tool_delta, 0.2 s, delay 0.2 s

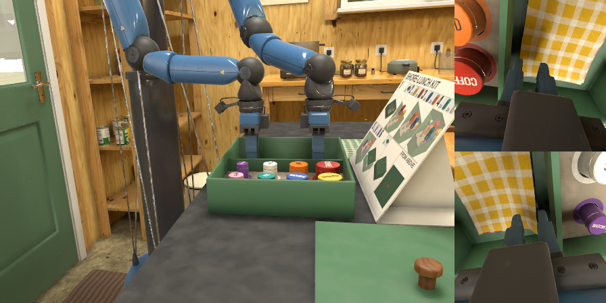R 55 291 990, 0 100 0, -21 0 -98, 22. L 223 291 957, -1 100 1, 21 0 98, 22. Base. Camera 357, -1 27 96, 100 5 0

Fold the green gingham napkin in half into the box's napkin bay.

R500500454500500500500 L500500454500500500500 B500500500
